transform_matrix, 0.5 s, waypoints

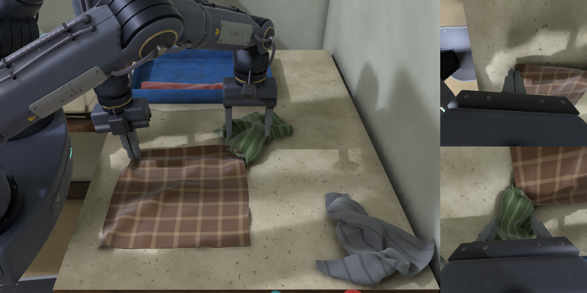R 555 110 50, 0 0 -100, -99 12 0, 73. L 301 98 18, 15 -2 -99, 98 -12 15, 3. Base. Camera 398 -712 611, 9 80 -59, 99 -11 0
right matrix: -0.118 -0.993 0.003 0.555 -0.993 0.118 0.001 0.110 -0.001 -0.003 -1.000 0.050; gripper: 0.073
left matrix: 0.120 0.981 0.153 0.301 0.993 -0.119 -0.016 0.098 0.003 0.153 -0.988 0.018; gripper: 0.003
base: 0.000 0.000 0.000

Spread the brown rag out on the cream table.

right matrix: -0.118 -0.993 0.003 0.553 -0.993 0.118 0.001 0.109 -0.001 -0.003 -1.000 0.017
left matrix: 0.119 0.981 0.152 0.301 0.993 -0.118 -0.015 0.098 0.003 0.153 -0.988 0.018
base: 0.000 0.000 -0.001
